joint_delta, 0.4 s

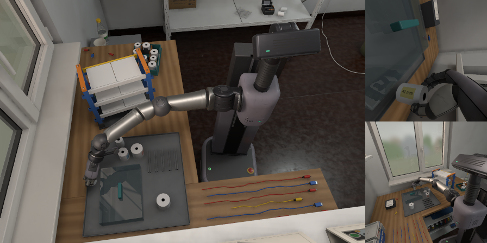R joints 107 83 58 37 -57 -39 -72, 403 -745 109, 3 -51 -86, 100 6 0, 35, tips 13 15 105, 20 62 105, 5 62 105, -8 34 50. Torso joints 703. Base. Camera 793 -308 1207, -54 -3 -84, -5 100 0

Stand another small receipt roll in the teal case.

R737541559629182326646485t501518496i499491499m500492498r500501498 B500500500
